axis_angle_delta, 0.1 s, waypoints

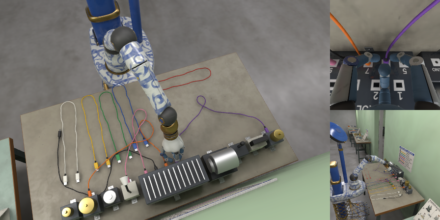R 697 97 45, 55 -1 -84, 42 87 27, 26, tips 0 -21 140, 18 11 143, 17 -11 95. Base. Camera 865 -42 1086, -37 16 -92, 34 94 2

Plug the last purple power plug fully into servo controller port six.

position: 0.0 0.0 0.1; rotation: 0.21 -0.97 -0.10 0.2; gripper: 3.8; thumb: 0.0 -0.3 0.0; index: 1.3 0.8 0.0; middle: 0.0 0.0 0.1
base: -0.1 0.0 0.0
